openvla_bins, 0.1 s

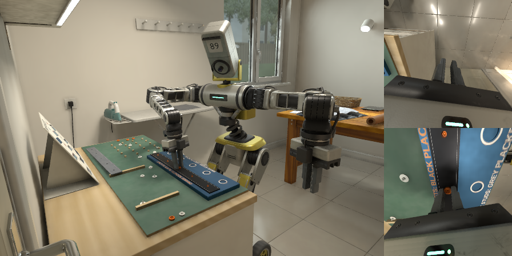R -57 159 1004, 12 98 16, 71 -20 67, 17. L 313 153 621, 4 97 25, 42 21 -88, 14. Base. Camera 1245, -4 -97 -25

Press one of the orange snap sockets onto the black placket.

128 128 128 128 128 128 0 128 128 128 128 128 128 32 128 128 128
